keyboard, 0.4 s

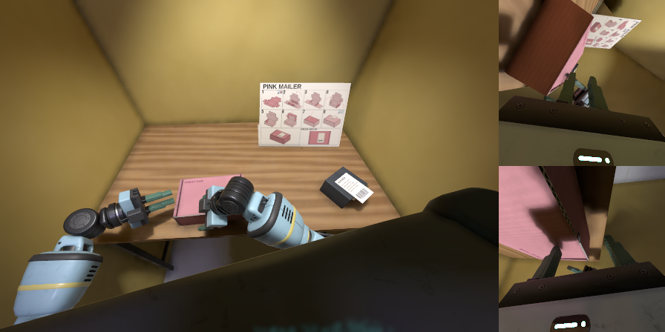R -154 522 232, -59 80 12, 9 22 -97, 79. L -265 486 274, 85 18 50, 0 -94 35, 24. Base. Camera 605, 0 76 64, 100 0 0

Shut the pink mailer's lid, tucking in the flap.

R> a9 r30 w3 k2 x5
